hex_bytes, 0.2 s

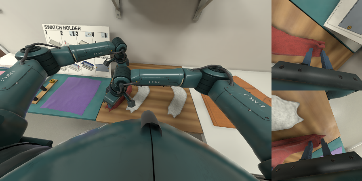R -122 414 241, -36 93 2, -45 -15 -88, 28. L -89 415 480, -4 98 17, -27 -18 95, 28. Base. Camera 1282, 0 78 62, 100 0 0

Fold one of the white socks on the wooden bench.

8137FE7387FB8227CABF48167F677C8017F981CBE1800800800
